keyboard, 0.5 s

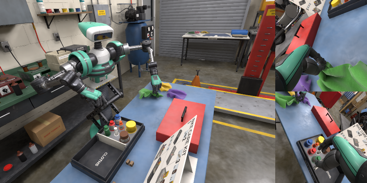R -249 467 671, 1 100 0, 100 -1 10, 34, tips 15 22 125, 24 72 126, 7 71 125, -10 40 66, -21 39 60. L 105 590 1019, 0 100 0, -18 0 98, 0, tips 14 -37 124, 24 -47 125, 5 -50 126, -10 -41 56, -22 -41 52. Base. Camera 663, -3 49 87, 100 5 0

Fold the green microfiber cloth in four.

R> d3 w3 z2 index 0 1 0 middle 0 1 0 L> r6 ring 0 -1 -1
